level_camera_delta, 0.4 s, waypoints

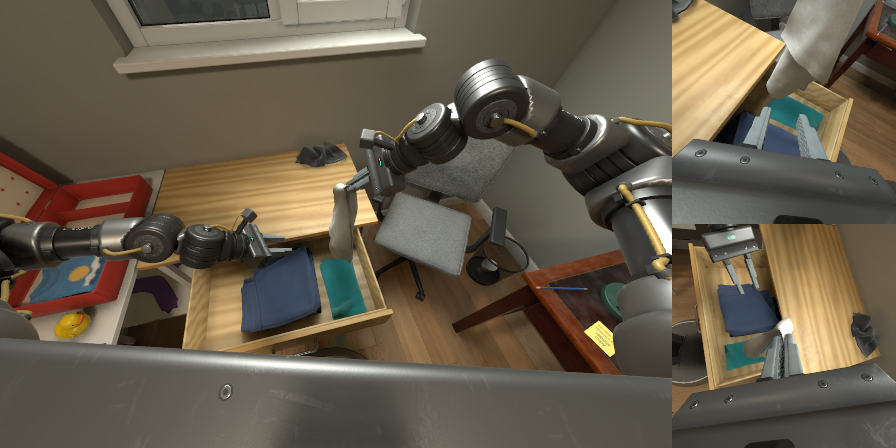R 40 375 379, -61 77 21, -17 -39 91, 4. L -148 548 319, 63 66 40, 53 0 -85, 37. Base. Head 3 54. Camera 889, 0 81 58, 100 0 0

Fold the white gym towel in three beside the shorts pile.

R499500500500500500498 L500500500 B499500500 E499500
